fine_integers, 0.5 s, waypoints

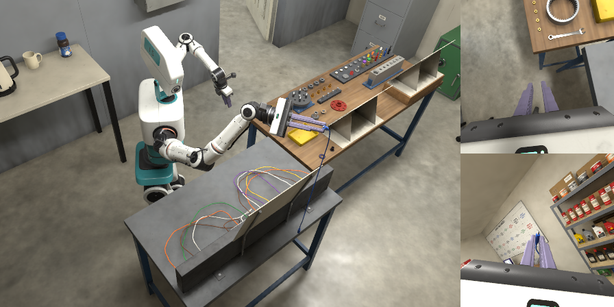R 590 -610 808, 83 -54 12, -33 -66 -67, 11. L 423 291 161, 26 14 -95, 47 -88 1, 22. Base. Camera 109 -1515 1716, 13 66 -74, 99 -14 4
59043,-60985,80842,-15853,12245,-22554,1061,42322,29058,16059,-29468,-7454,-4502,2222,0,0,0

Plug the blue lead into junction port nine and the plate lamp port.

59039,-60980,80854,-15847,12242,-22559,33,42320,29061,16060,-29469,-7455,-4503,2222,-1,1,0
